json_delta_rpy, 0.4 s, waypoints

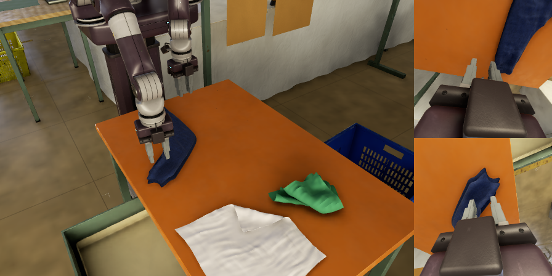R 580 -219 869, 0 0 -100, -20 -98 0, 35. L 347 1 899, 0 0 -100, 3 -100 0, 30. Base. Camera 1256 -465 1481, -67 41 -62, 54 84 -3

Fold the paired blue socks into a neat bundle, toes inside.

{"right": {"position": {"x": 10.6, "y": -6.0, "z": -1.0}, "rotation": {"roll": -0.3, "pitch": -0.4, "yaw": 28.1}}, "left": {"position": {"x": 8.9, "y": 62.4, "z": 16.0}, "rotation": {"roll": 0.3, "pitch": -0.1, "yaw": 1.3}}, "base": {"forward": -0.1, "left": 0.1, "turn_left": 0.0}}
